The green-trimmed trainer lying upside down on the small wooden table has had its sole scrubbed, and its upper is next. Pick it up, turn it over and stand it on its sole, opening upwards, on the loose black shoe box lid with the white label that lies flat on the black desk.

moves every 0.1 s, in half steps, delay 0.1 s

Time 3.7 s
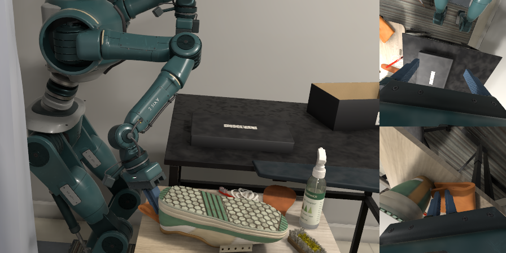C523 R493663497549586485442545567012e501572555 L499588599500600500504500600110e498541673

R517518483500500500538
R516518484
R514520488497498499500
R510520490496498498500
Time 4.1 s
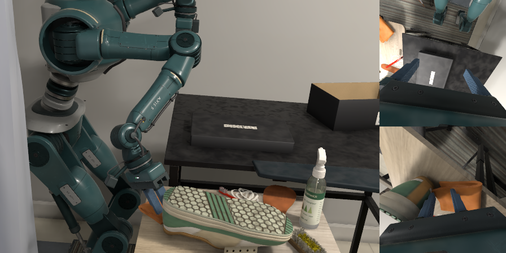C523 R495661495550586485442545568040e500571554 L499588599500600500504500600110e498541673

hold
hold
hold
hold
hold
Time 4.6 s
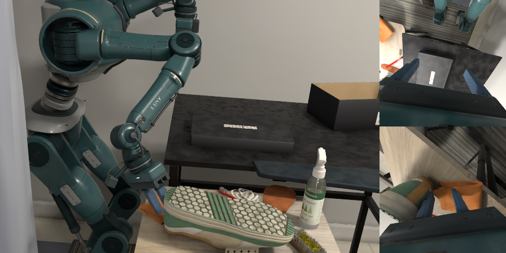C523 R495661495550585485442546567042e500571554 L499588599500600500503500600110e498541673

hold
R505526497498500501500
hold
hold
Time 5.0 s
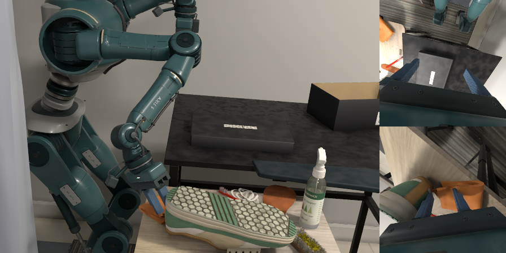C523 R495661494550585484442547567046e500571554 L499588600500600500504500600110e498541673

hold
hold
hold
hold
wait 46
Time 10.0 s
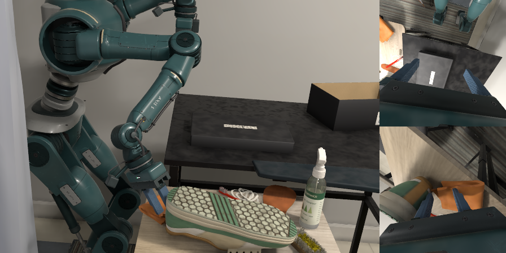C523 R496661494550585484442547567048e500571554 L499588599500600500504500600110e498541673

hold
hold
R507522495496498498520
R507520495494498495500
R508520494
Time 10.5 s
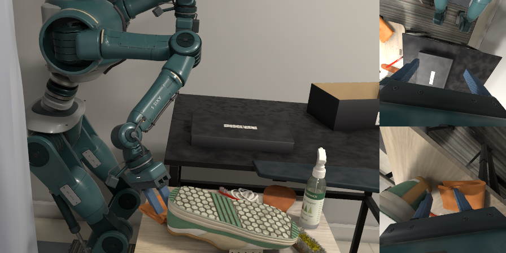C523 R496660494552584483443548566055e500571554 L499588599500600500504500600110e498541673

R505524497496500498500
hold
hold
R503528501498498501500
